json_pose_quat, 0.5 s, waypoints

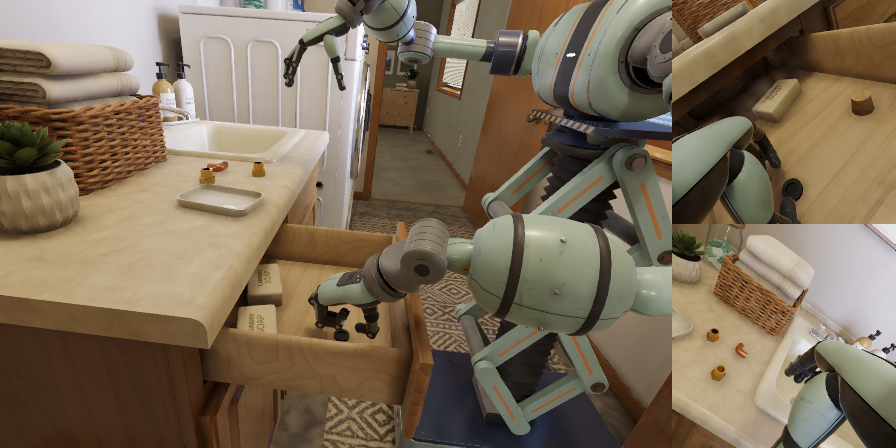R 633 -5 358, 0 0 -100, 100 0 0, 96, tips 15 -12 123, 21 106 124, 4 106 125, -13 107 122. L 516 374 19, -3 -10 -99, -95 32 -1, 22, tips 17 -21 106, 17 -73 107, 6 -43 74, -10 -40 66. Camera 511 805 403, 6 -90 -42, -99 -10 7
{"right": {"position": [0.633, -0.005, 0.358], "rotation": [0.000, -0.708, -0.707, 0.000], "gripper": 0.096, "thumb": [0.015, -0.012, 0.123], "index": [0.021, 0.106, 0.124], "middle": [0.004, 0.106, 0.125], "ring": [-0.013, 0.107, 0.122]}, "left": {"position": [0.516, 0.374, 0.019], "rotation": [0.040, 0.583, -0.811, 0.034], "gripper": 0.022, "thumb": [0.017, -0.021, 0.106], "index": [0.017, -0.073, 0.107], "middle": [0.006, -0.043, 0.074], "ring": [-0.010, -0.040, 0.066]}}

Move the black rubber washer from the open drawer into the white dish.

{"right": {"position": [0.633, -0.005, 0.359]}, "left": {"position": [0.515, 0.372, -0.007], "rotation": [0.039, 0.583, -0.811, 0.033], "gripper": 0.023, "ring": [-0.010, -0.039, 0.066]}}
